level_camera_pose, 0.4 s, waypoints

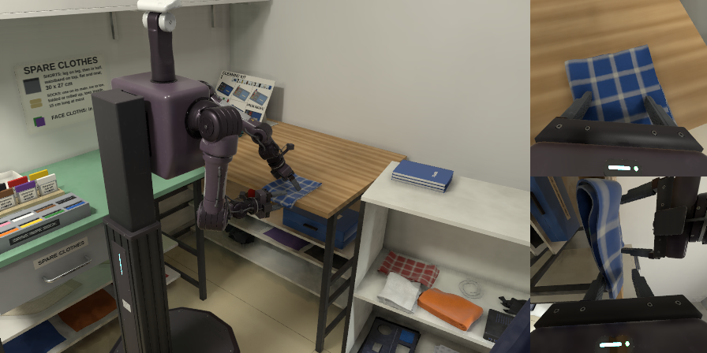R 91 860 1577, 88 3 48, 3 -100 1, 47. L 130 842 1690, 49 83 27, 48 0 -88, 96. Base. Camera 1661, 1 43 90, 100 -2 0
R523715644588503548503400501047 L532710673549583527548500412096 B500500500

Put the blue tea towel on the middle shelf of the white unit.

R521713642588504548503400502041 L532711673549583527548500412096
